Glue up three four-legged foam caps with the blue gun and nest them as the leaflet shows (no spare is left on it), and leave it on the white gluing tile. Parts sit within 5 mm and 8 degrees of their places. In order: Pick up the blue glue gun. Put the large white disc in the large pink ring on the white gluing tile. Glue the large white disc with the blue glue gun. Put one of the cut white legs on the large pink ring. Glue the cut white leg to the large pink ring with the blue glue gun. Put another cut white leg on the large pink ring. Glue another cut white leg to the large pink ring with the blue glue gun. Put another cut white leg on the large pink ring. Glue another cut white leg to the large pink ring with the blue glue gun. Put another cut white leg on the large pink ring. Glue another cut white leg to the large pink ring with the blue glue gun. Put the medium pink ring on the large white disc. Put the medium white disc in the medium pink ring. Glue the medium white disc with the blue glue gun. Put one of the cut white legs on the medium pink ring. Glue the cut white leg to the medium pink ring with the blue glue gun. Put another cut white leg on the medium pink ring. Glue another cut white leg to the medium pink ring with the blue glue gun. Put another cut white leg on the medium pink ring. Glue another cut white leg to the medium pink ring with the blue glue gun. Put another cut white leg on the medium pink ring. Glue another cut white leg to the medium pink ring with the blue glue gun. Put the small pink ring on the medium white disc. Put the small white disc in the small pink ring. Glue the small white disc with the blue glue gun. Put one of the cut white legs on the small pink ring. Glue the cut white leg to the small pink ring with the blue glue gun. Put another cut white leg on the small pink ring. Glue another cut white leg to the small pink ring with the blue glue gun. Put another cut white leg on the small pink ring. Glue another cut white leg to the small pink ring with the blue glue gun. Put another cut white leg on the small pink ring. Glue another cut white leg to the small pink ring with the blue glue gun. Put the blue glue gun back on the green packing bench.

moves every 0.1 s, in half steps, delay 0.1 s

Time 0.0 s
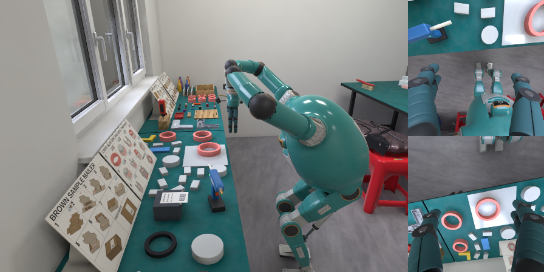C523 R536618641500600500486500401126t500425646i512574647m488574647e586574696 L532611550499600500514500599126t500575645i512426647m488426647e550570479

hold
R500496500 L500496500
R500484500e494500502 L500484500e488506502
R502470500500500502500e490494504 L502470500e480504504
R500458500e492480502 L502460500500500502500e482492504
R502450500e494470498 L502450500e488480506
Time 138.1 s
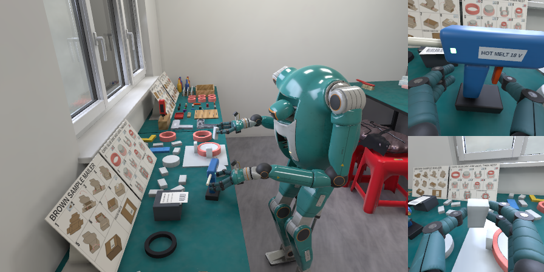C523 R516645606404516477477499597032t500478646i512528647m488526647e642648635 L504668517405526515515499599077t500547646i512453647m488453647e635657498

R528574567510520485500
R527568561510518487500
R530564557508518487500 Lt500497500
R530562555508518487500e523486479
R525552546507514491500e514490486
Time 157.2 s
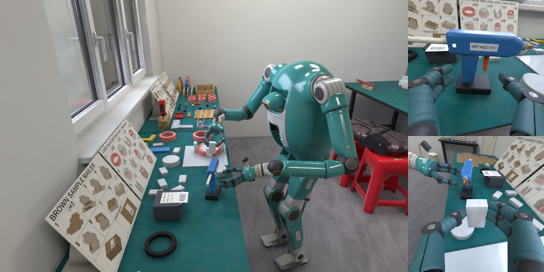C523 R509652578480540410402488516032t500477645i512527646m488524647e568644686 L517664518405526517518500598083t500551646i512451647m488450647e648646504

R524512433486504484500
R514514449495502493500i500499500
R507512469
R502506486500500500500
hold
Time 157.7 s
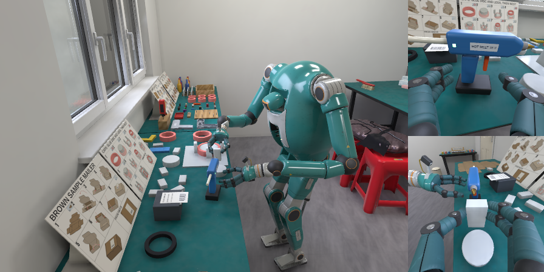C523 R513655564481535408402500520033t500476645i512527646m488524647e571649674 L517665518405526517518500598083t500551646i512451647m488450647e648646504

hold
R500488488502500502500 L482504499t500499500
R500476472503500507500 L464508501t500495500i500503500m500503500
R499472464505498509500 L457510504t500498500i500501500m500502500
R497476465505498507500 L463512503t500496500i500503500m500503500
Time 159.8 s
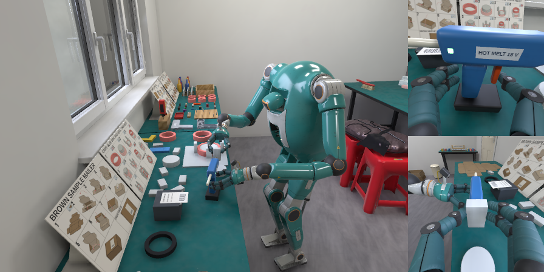C523 R513649554480537409402494519033t500476645i512527646m488524647e567648665 L504668517405526517518500598069t500548646i512462647m488462647e635646504

Li500505500m500505500
Li500505500m500505500
Li500505500m500505500
Li500505500m500505500
Li500505500m500499500
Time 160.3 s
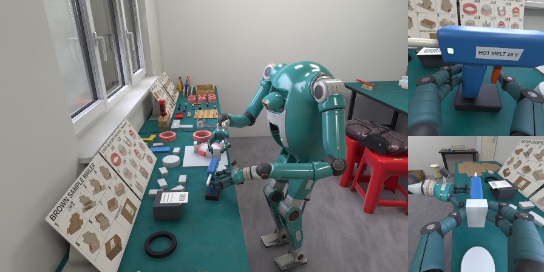C523 R513649554480536409402494519033t500476645i512527646m488524647e567648665 L504668517405526517518500598063t500548646i512468647m488467647e635646504

Li500505500m500499500
Lt500494500i500504499m500505499
Lt500482498i500511497m500513497
Lt500472495i500519494m500521494
Lt500473495i500521493m500522494
Lt500475494i500525493m500525493
L502500502t500476494i500525493m500525493
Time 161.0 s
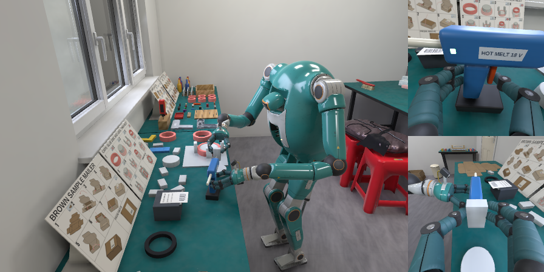C523 R512649554480537409402494519033t500476645i512527646m488524647e567648665 L504668517405526517518500598046t500537645i512474646m488472646e635646504

Li500524493
Lt500475494
Lt500487498i500512497m500512497
Lt500499500i500499500m500499500
Lt500501500i500498500m500498500
Lt500502500i500497500m500497500
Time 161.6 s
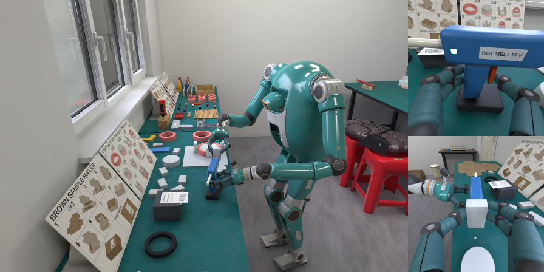C523 R513649554480537409402494519033t500476645i512527646m488524647e567648665 L504668517405526517517500598047t500538645i512475647m488473646e635647504

Lt500501500i500498500m500498500
Lt500504500i500490500m500490500
Lt500511500i500479500m500482500
Lt500511500
Lt500509500i500489500m500491500
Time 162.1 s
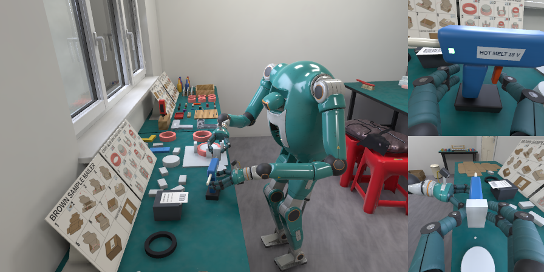C523 R513649554480536409402494519033t500476645i512527646m488524647e567648665 L505668517405526517518500598075t500550645i512459647m488458647e635647504

Lt500499500i500498499m500498500
Lt500494500m500501500
Lt500492500
R502500512500500502500
R507500537
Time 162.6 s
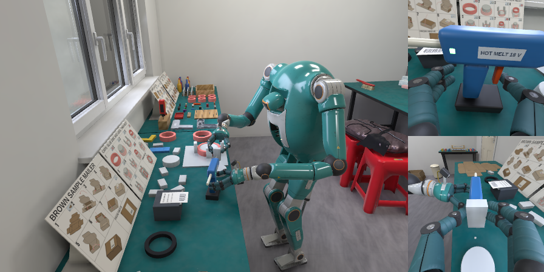C523 R513649554480536409402494519033t500476645i512527646m488524647e567648665 L505668517405526517518500598079t500549645i512453646m488453647e635646504

R509486560
R507460574 Lt500498500
R501448589500498500500 Lt500498500
R495456602500494500500 Lt500498500
R489470612500492500500t500507499i500497500m500490497
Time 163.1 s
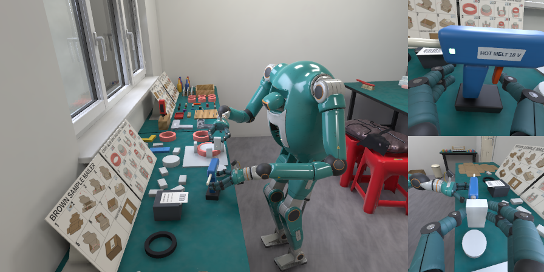C523 R514641573481536409402493518033t500476645i512527646m488524647e569647678 L505668517405526517518500598078t500549645i512453646m488453647e635646504

R487482617500492500500m500489497 Lt500497500
R486494619500492500500t500508498i500496499
R486502621500492500500t500509497m500489497e531474573
R485510617500492500500e534478558
R482518619500492500500
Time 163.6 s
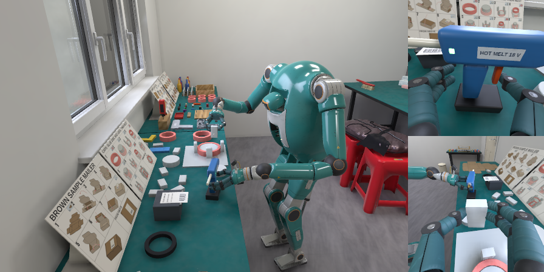C523 R510638605487536408401493511032t500476645i512526646m488524646e573639702 L505668517405526517518500598078t500548645i512453646m488453647e635646504

R483526617500492500500
R483532615500492500500 Lt500497500
R483538611500492500500
R482548608500492500500
R482562605502494500500t500507498i500498500m500490497
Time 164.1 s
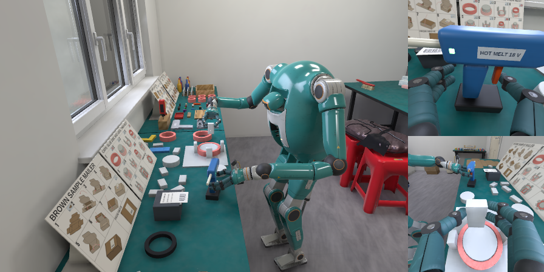C523 R506646636494536407400493504032t500476645i512526646m488524646e580634713 L505668517405526517518500598077t500548645i512453646m488453647e635646504

R484572593502494500500t500508498m500489497 Lt500497501
R487580575t500509498i500497500
R490582553500498500500
R495574532 Lt500497500
R496558514
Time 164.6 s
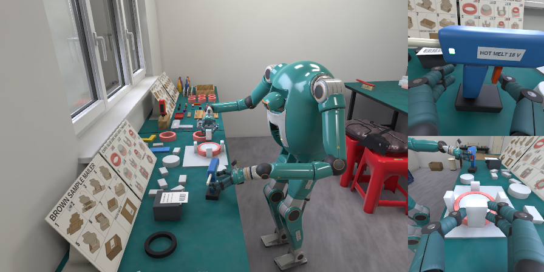C523 R503666657497535406400493500032t500476646i512526646m488524646e578634712 L505668517405526517518500598077t500547646i512453646m488453647e635646504

R497536504t500508498i500498499m500490497
R500516500t500506499i500499500m500491498
hold
Rt500506498
Rt500507498 Lt500498499
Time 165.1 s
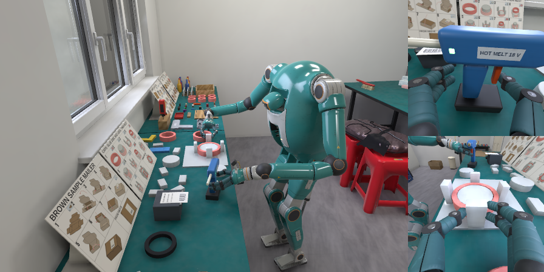C523 R503672658497536407400493500033t500476646i512527646m488524647e577635710 L505668517405526517518500598077t500547646i512453646m488453647e635646504

R498506498500498498500
R498516490498496498500
R498518486498496498500 Lt500498500
R500512486
R499504490500498500500
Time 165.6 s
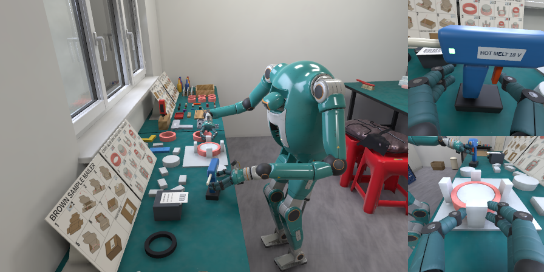C523 R502675656500535406400494498032t500476646i512527647m488524647e575636708 L504668517405526517518500598077t500548645i512453646m488453647e635646504

R501502494 Lt500498500
hold
hold
R500500500
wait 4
Lt500498501
hold
R500500498
Lt500497500
hold
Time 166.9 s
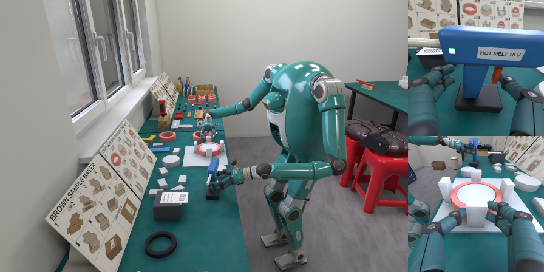C523 R503675654501535406400494497032t500476646i512527647m488524647e574636707 L505668517405526517518500598078t500548646i512453646m488453647e635646504

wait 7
Lt500498499
hold
hold
hold
R500500498
hold
hold
Lt500497501
hold
hold
R500500502
R499500506 Lt500498500
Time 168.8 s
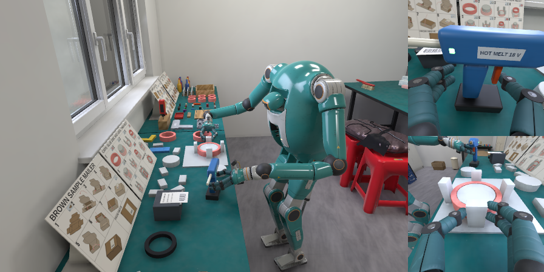C523 R503676654501535406400494497032t500476646i512527647m488524647e574636707 L505668517405526517518500598077t500547646i512453646m488453647e635646504

R499500506
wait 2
Rt500505498m500494498
Rt500502500i500499500m500498500
Rt500499500i500501500m500501500
Rt500498500i500502500m500502500
Rt500497500i500504500m500503500
Rt500496500i500505500m500504500
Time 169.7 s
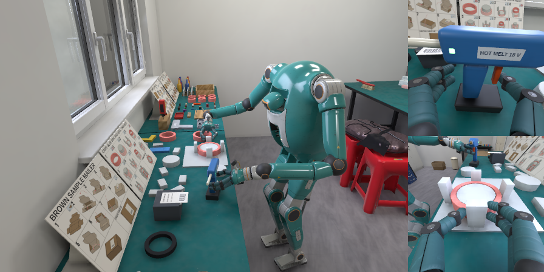C523 R503676655501535406400494497035t500474646i512528647m488526647e574636707 L505668517405526517518500598077t500548646i512453646m488453647e635646504

Rt500492500i500506500m500507500 Lt500498499
Ri500503500
hold
hold
R500496502t500504500i500496500m500495500
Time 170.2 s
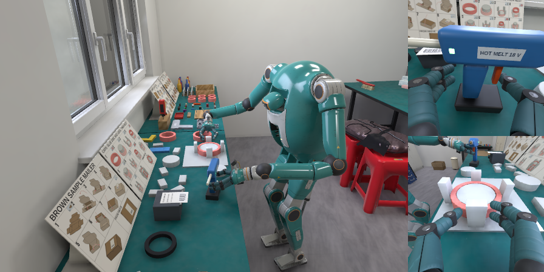C523 R502676655501535406400494497050t500466646i512533647m488533647e574636707 L504668517405526517518500598077t500548645i512453646m488453647e635646504

R500478512t500504499i500498500m500497499
R500458524t500507498i500495499m500495499
R500446530505502495500t500502500i500499500m500499500 Lt500497501
R500444530514504490500t500504500i500497500m500497500
R498458524527510482500t500499501m500499501
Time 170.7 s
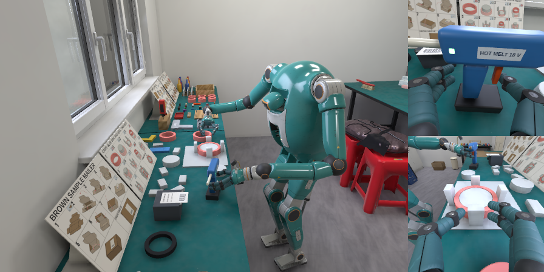C523 R502668659500536407400495498040t500472645i512529646m488529646e575633711 L504668517405526517518500598077t500548645i512453646m488453647e635646504

R497476520538516473500i500499500m500499500
R497486522547522467500 Lt500498500
R498490526554526466500
R496492526562534467500
R496496528566542467500
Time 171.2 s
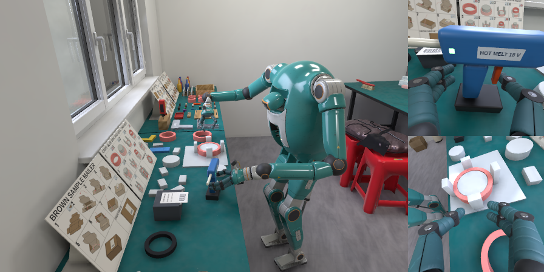C523 R502662667500572431404519520040t500471646i512528646m488527647e575620723 L505668517405526517518500598077t500547646i512453646m488453647e635646504

R496502528563544473500
R496508526558542478500
R497510522553540486500
R497512518544536490500
R498514516537530495500
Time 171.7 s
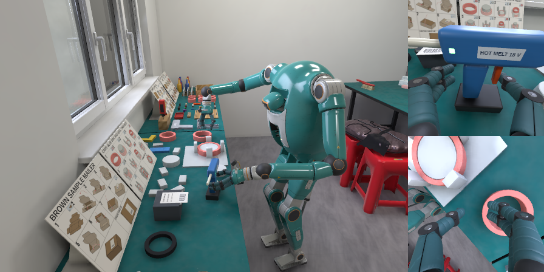C523 R501664675500597475422516560040t500471646i512528646m488527647e566606726 L505668517405526517518500598077t500548646i512453646m488453647e635646504

R498518512531524497500
R499524510520516499500
R499530510510508499500
R499522506504504499500
hold
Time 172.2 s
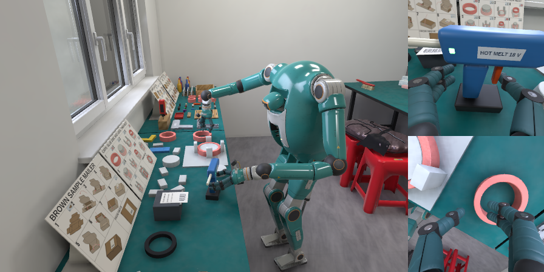C523 R500669679500600499435501576040t500471646i512528646m488527647e561607723 L505668517405526517518500598077t500548646i512453646m488453647e635646504

Lt500498499
hold
R500502500
R502516502
R501534504500498502500
R501542504
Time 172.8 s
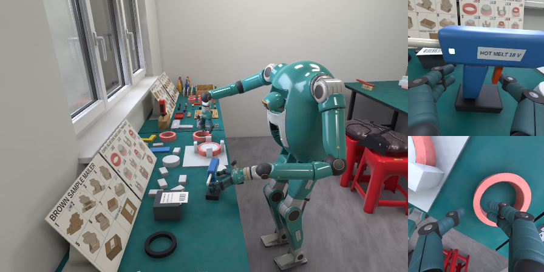C523 R500673679500600500436501577040t500471646i512528646m488527647e561608722 L504668517405526517518500598077t500548645i512453646m488453647e635646504

R500540502 Lt500497501
R500536500502500500500
R500532500
R500518500
hold
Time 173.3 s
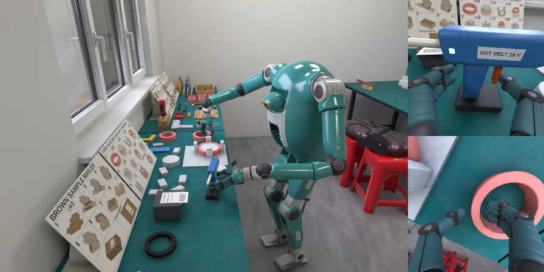C523 R500683680500600500435500576040t500471646i512528646m488527647e562613720 L505668517405526517518500598077t500547646i512453646m488453647e635646504

R500500500 Lt500498500
Rt500505500i500496500m500496500
Ri500495500m500495500
Rt500505500m500495500
Rt500505500i500495500m500495500
Rt500505500i500495500m500495500
Rt500505500m500495500
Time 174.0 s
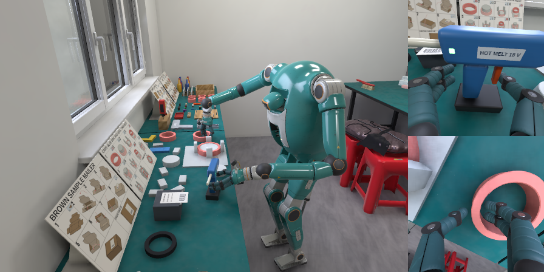C523 R500683680499600500435499576029t500477646i512523646m488522647e562613720 L505668517405526517518500598077t500547646i512453646m488453647e635646504

Rt500505500i500495500m500495500
Rt500505500i500496500m500495500
Rt500505500i500496500m500495500
Rt500505500i500495500m500495500
Rt500501500m500499500
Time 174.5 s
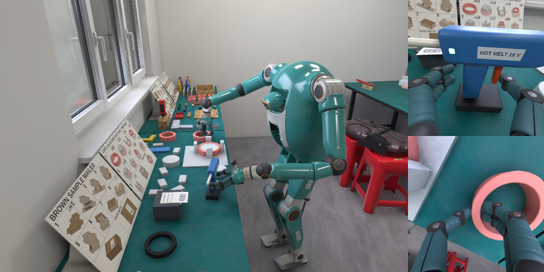C523 R500683680499600500435499576015t500484646i512517647m488515647e562613720 L505668517405526517518500598077t500547646i512453646m488453647e635646504

Rt500503499i500499500m500498499
Rt500506497i500497498m500495498
Rt500510495i500495497m500493497 Lt500498499
Rt500510496i500494497m500492497
hold
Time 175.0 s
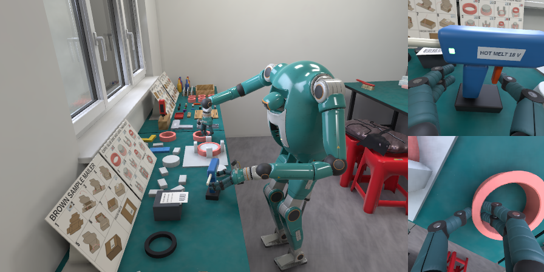C523 R500683680499600500435499576013t500485645i512516646m488515647e562613720 L505668517405526517518500598077t500548646i512453646m488453647e635646504

hold
R500478500
R502454498498502500500i500494498
R504432484 Lt500497501
R507422469500500498500
R511422441500496498500
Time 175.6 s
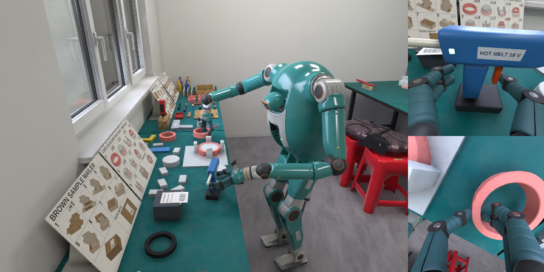C523 R501674679499600500436500577012t500486645i512516646m488514646e562610722 L504668517405526517518500598077t500548645i512453646m488453647e635646504

R516430418
R521444402500496500500
R522454396500494500500e450504454
R522464392500494498500e443492451
R522474390498494498500e440484444
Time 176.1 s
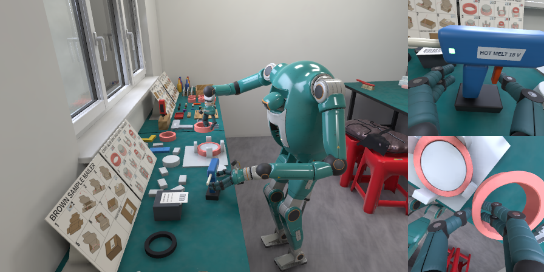C523 R505658660499600500434500575012t500486645i512516646m488514646e552608715 L505668517405526517518500598077t500547646i512453646m488453647e635646504

R523484386e441490437
R522494390500496500500e446494429
R520512404500496500500e457500435
R516526421498496500500e474510444
R509536451
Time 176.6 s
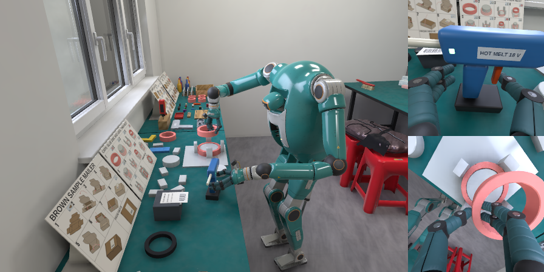C523 R511654628500600500430499571012t500486645i512516646m488514646e537606697 L505667517405526517518500598077t500547646i512453646m488453647e635646504

R504532476
R503522492
R502508498
Lt500498499
hold
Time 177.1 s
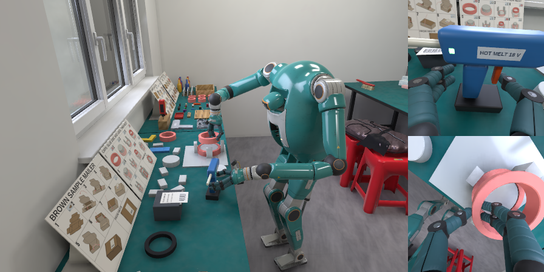C523 R513660621500600500429500571012t500486645i512516646m488514646e536610692 L505668517405526517518500598077t500547646i512453646m488453647e635646504

R498502500
R496512499504500503500 Lt500498500
R496522499506498503500
R496530499
R498534500
R500532500
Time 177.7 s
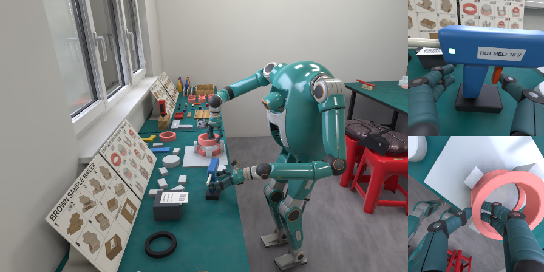C523 R512664621499600502429498570012t500486645i512516646m488514646e537611691 L504668517405526517518500598078t500548645i512453646m488453647e635646504

R500528500
R500522500 Lt500497501
R500514500
R500508500
hold
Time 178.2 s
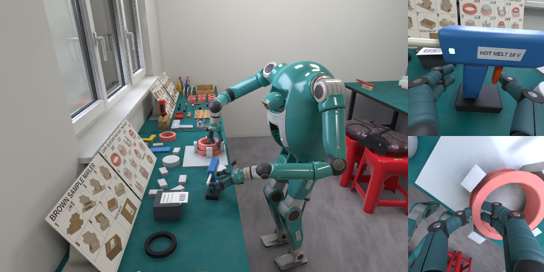C523 R512671621499600502429498570012t500486645i512516646m488514646e538614690 L505668517405526517518500598077t500548646i512453646m488453647e635646504

R500500500 Lt500497500
hold
Rt500506498i500495499m500494498
Rt500502499i500498499m500498499
Rt500499500i500501500m500501500
Rt500498500i500502500m500502500
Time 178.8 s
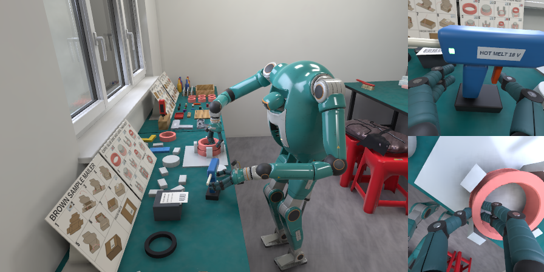C523 R512672621499600502429498570013t500485645i512516646m488515647e538614690 L505668517405526517518500598077t500547646i512453646m488453647e635646504

Rt500497500i500504500m500503500
Rt500496500i500504500m500504500 Lt500498499
Rt500490500i500509500m500509500
Ri500506500
Ri500505500m500506500
